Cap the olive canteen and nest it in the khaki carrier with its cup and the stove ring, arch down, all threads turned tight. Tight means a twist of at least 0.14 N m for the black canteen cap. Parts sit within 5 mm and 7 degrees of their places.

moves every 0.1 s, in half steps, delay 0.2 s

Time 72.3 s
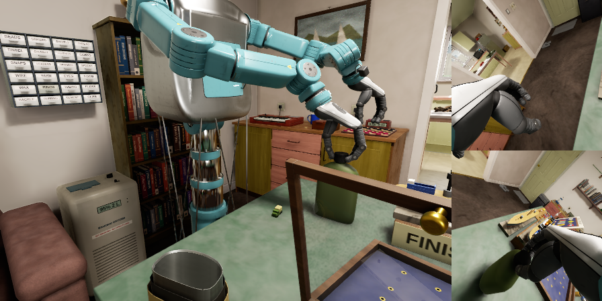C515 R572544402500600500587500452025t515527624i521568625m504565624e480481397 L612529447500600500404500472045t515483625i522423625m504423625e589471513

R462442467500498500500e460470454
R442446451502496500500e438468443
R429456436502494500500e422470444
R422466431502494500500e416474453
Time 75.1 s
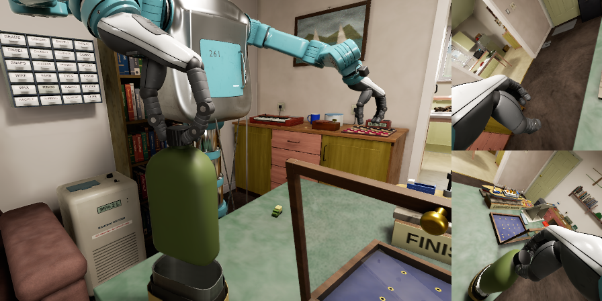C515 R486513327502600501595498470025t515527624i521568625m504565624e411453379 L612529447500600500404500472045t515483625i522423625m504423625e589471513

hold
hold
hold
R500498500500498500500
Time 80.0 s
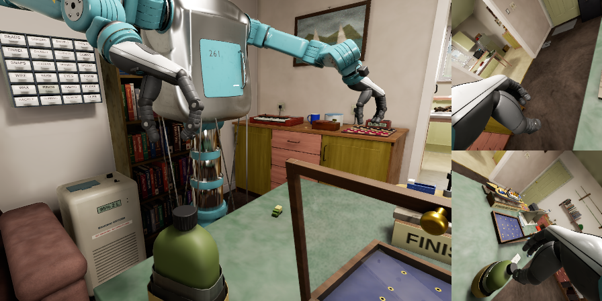C515 R480515342508598480595487472045t515517624i522576626m504577626e393446389 L612529448500600500404500472045t515483625i522423625m504423625e589471513

hold
hold
hold
hold
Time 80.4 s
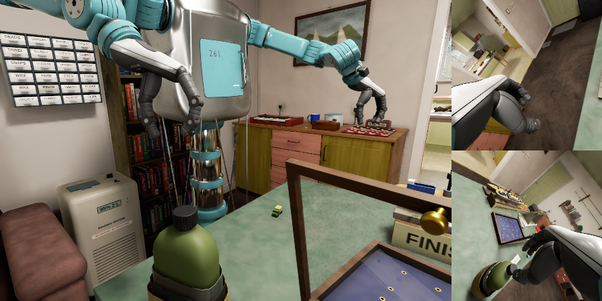C515 R480515342508598480595487472045t515517624i522576626m504577626e394446389 L612529448500600500404500472045t515483625i522423625m504423625e589471513

hold
hold
hold
hold
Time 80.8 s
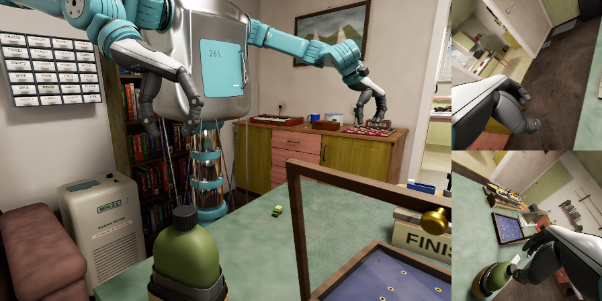C515 R480515342508598480595487472045t515517624i522576626m504577626e394446389 L612529447500600500404500472045t515483625i522423625m504423625e589471513

hold
hold
hold
hold
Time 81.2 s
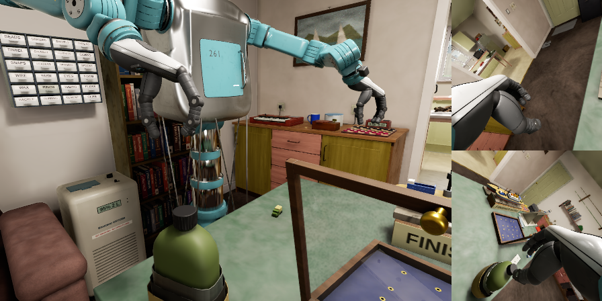C515 R480515342508598480595487472045t515517624i522576626m504577626e394446389 L612529447500600500404500472045t515483625i522423625m504423625e589471513

done
